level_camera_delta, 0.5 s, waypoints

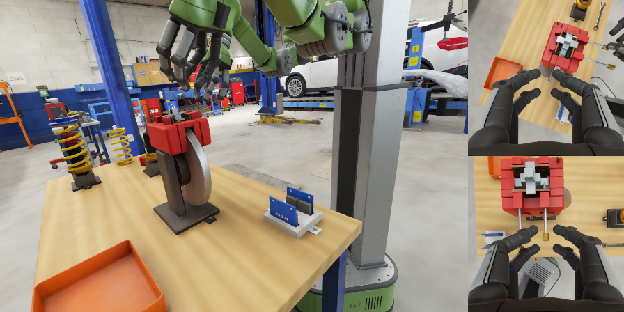R -81 36 642, -33 90 -27, -63 0 78, 23, tips 19 -20 146, 18 19 147, -18 19 147, -18 -19 146. L -88 -17 430, -44 85 30, 56 0 83, 18, tips 18 17 147, 18 -16 147, -18 -16 146, -18 16 146. Base. Camera 331, -4 32 95, 99 11 0

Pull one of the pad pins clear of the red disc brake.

R496537497501501499501t500499500i500500500m500500500r500501500 L500500500500500500499t500500499i500500500m500500500r500500500 B500500500
